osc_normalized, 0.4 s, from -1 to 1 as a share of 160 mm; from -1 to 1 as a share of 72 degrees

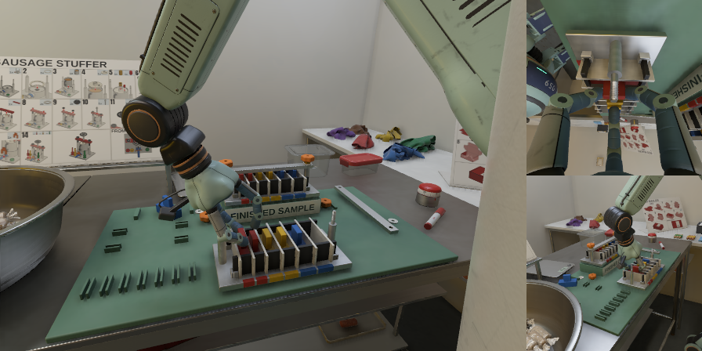R 351 129 954, -9 -52 -85, 82 -52 24, 30, tips 0 -26 146, 21 13 146, -16 9 144. Base. Camera -62 267 1225, 86 -36 -35, -38 -92 2

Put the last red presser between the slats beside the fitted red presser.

[0.001, 0.000, -0.056, 0.000, 0.000, 0.000, 0.80, 0.000, 0.000, 0.000, 0.000, 0.000, 0.000, 0.000, 0.000, 0.000, 0.000, 0.000, 0.000]
